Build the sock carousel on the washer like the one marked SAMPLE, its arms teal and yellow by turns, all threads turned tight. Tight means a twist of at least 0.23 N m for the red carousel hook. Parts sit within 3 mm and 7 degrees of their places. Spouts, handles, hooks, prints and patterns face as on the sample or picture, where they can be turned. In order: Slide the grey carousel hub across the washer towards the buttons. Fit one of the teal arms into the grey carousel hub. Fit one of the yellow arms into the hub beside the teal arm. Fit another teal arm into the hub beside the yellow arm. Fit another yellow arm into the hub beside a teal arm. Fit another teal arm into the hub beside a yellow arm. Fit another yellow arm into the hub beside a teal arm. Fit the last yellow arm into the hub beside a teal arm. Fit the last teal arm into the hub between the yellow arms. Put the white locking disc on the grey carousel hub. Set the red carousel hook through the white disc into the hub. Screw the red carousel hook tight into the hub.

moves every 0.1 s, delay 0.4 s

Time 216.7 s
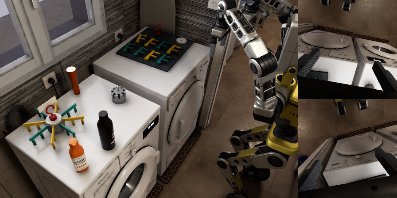C544 R631669559500600500442500419110e692648577 L584663508500600500442500419110e616643454

hold
R500498500 L500498500
R500493500e500493500 L500492500e500493500
R500485500e500484500 L500485500e500484499
R500479500e500479500 L500479500e500479500
R500474500e498478498 L500475500e503478504
R500474500e499478497 L500475500e505477505
R500478500e500478499 L500477500e502478501
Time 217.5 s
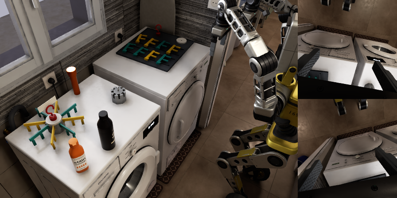C544 R631666559500600500442500419110e692647577 L584661509500600500442500419110e616642454

R500479500e501478499 L500478500e502478501
R500479500e500479500 L500479500e500479500
R500479500e500479500 L500479500e501479500
R500479500e500479500 L500479500e501479500
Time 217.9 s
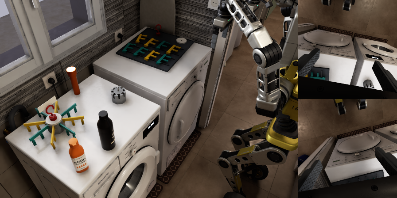C544 R631656559500600500442500419110e692638576 L584650509500600500442500419110e617633456

R500480500e500480501 L500480500e498480498
R500480500e500480502 L500480500e497480498
R500482500e500480503 L499482500e495480496
R500486500e502481503 L500486500e497481495
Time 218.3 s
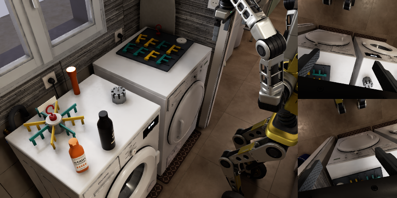C544 R631646559500600500442500419110e692628576 L584641508500600500442500419110e618624456

Re502489502 Le499489496
R500498500
hold
hold
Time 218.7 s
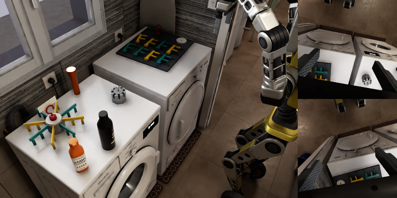C544 R631638559500600500442500419110e692620577 L584633509500600500442500419110e617615455

hold
B500500502
R500500500 B500500509
B500500521
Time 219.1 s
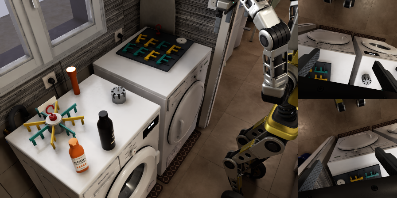C544 R631637559500600500442500419110e692617577 L584632508500600500442500419110e616612454

B500500534
R499500499 B500500545
L500499499 B500500555
L500499499 B500500564
B500500570
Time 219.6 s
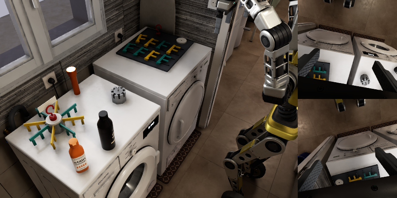C544 R630637558500600500444500417110e690617577 L584632506500600500444500417110e618612452

L500500499 B500500575
B500500577
B500500578
B500500576
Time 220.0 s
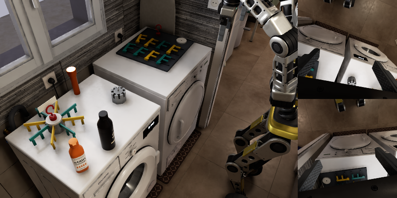C544 R620637548500600500458500409110e676617577 L583632490500600500458500409110e625612442

B500500572
B500500565
B500500557
B500500548
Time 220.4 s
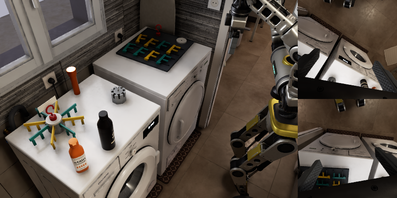C544 R609637532500600500479500402110e657617573 L586632466500600500480500402110e638612430

B500500538
B500500526
L500500501 B500500513
R500500501 L499500502 B504500502
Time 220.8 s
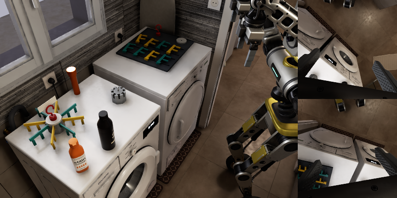C544 R602637516500600500499500400110e641617566 L593632448500600500500500400110e651612422

B514500495
B527500489
B540499485
B550499481
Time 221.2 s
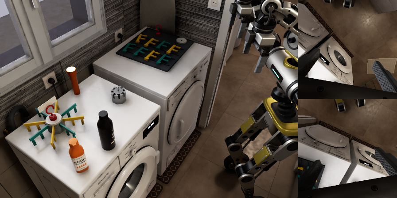C544 R600637509500600500508500400110e635617562 L597632440500600500508500400110e657612419

B558499479
R499500501 B562499477
B563499477
B561499477
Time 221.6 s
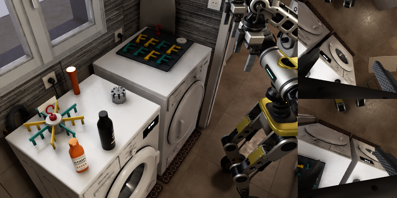C544 R591637511500600500505500400110e627617563 L586632442500600500505500400110e644612420

B555499479
B547499482
B536499487
B524499491
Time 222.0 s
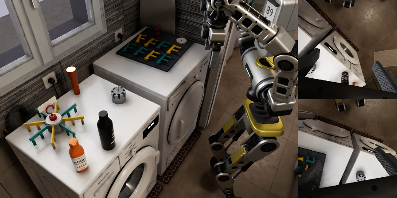C544 R566637516500600500498500400110e606617566 L556632448500600500499500400110e614612421

B510500496
R503499499
hold
hold
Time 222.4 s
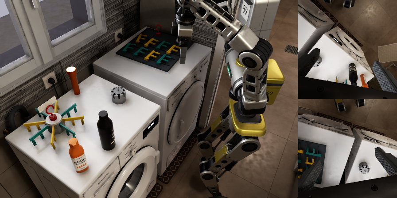C544 R548638521500600500493500400110e589617569 L535632453500600500493500400110e589612424

hold
hold
hold
hold
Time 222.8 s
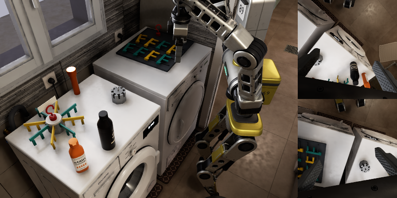C544 R545637522500600500492500400110e587617569 L531632455500600500492500400110e586612425

hold
R494507499500506499493 L500500500500500500460
R487514498500514497500 L500500500500500500460
R478524497499524496500 L500500500500500500460
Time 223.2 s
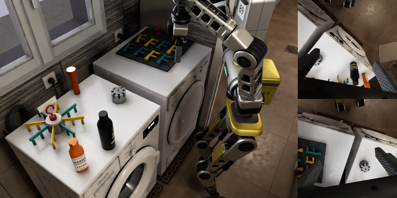C544 R545637522500600500492500400110e587617569 L531632455500600500492500400110e586612425

R471531496498532495500e485506495 L499500500500500500460
R465538494496538494500e482508493 L500500500500500500460
R460542493495542493500e479510493 L500500500500500500486
R458544492494545494500e478512495
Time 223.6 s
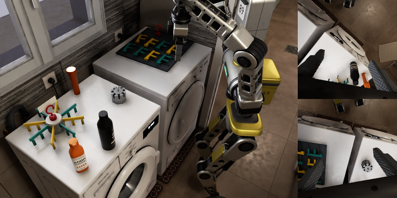C544 R542640522502600500483500402103e586617568 L531632455500600500492500400077e586612425

R457545492493545495500e476516501
R457544492493545497500e475522507
R456544493492545498500e475525510
R455544493492545500500e478525511
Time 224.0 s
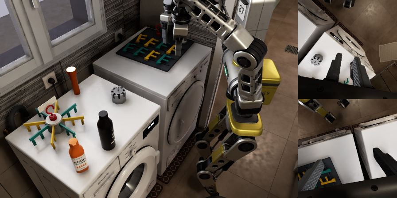C544 R528656519509599492434500425103e578621566 L531632455500600500492500400024e586612425

R454543493491545501500e482521507
R453543493491545503500e484519504
R453543494492545504500e483521502
R453543495493545505500e482522498
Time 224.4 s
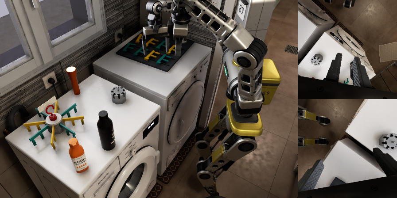C544 R509675516505597477402501482103e567630567 L531632455500600500492500400024e586612425

R453543496494545506500e482521491
R454541497495543507500e482522485
R458538497496539507500e482525482
R467535498497532507500e484525483
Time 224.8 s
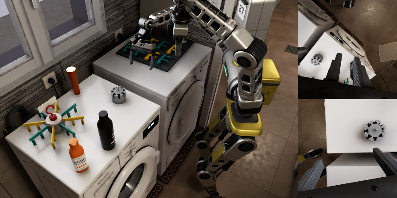C544 R492692513487594469408500539103e559639569 L531632455500600500492500400024e586612425

R475531499498524506500e487524486
R485526500499514504500e490520491
R493519500500506502500e494513495
R498510499
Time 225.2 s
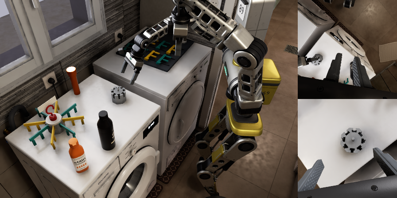C544 R471712512460589480456500590103e551649563 L531632455500600500492500400024e586612424

hold
R500500500500500500500
hold
hold
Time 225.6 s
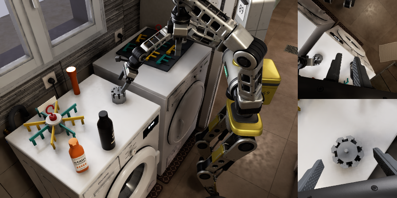C544 R464723511452587489478500598103e547658558 L531632455500600500492500400024e586612425

R500505500
R499510500
R497515499
R496517499
R497515498
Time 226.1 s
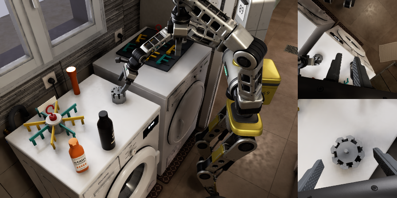C544 R463724511451587490479500598103e547658558 L531632455500600500492500400024e586612425

R497510498
R495511499
R492515499
R491517498
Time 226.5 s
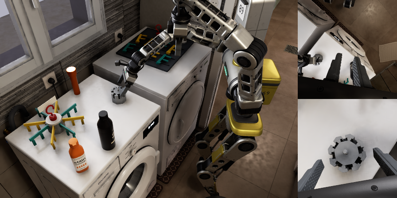C544 R462730511451587490479500598103e545662557 L531632455500600500492500400024e586612425

R492515498500501500460
R495509499500501500460
R498503500500500500460
R500500500500500500490
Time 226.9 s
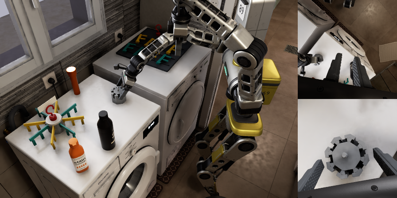C544 R460736510451587490479500598103e544666555 L531632455500600500492500400024e586612425

R500499500500500500490
R501496499500500500490
R502492498
R508491494
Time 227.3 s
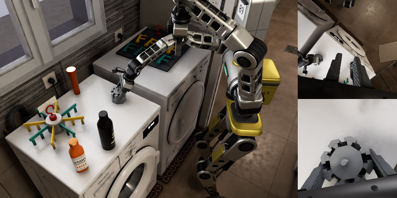C544 R458740510451587490479500598080e543671552 L531632455500600500492500400024e586612425

R515493489e502491506
R525496482
R532498476
R538499472
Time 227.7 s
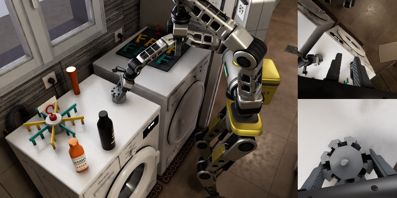C544 R458739509452587490480500598080e543670552 L531632455500600500492500400024e586612425

R541500471e504485496
R537500474e503490496
R530500478
R520501485
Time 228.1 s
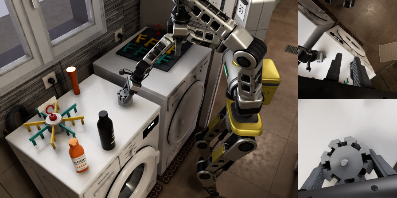C544 R468737502451587490480500598080e544663554 L531632455500600500492500400024e586612425

R512503490
R506506496
R502508499
hold
